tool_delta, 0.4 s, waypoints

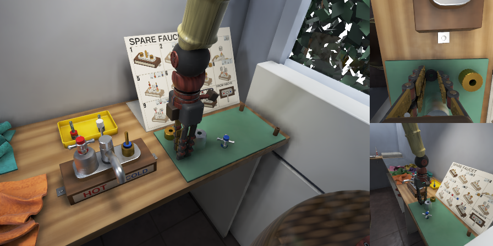R 28 461 459, 0 100 0, -53 0 85, 25. Camera 1350, 5 62 78, 100 -9 0

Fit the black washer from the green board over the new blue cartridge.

R514502433500500500496
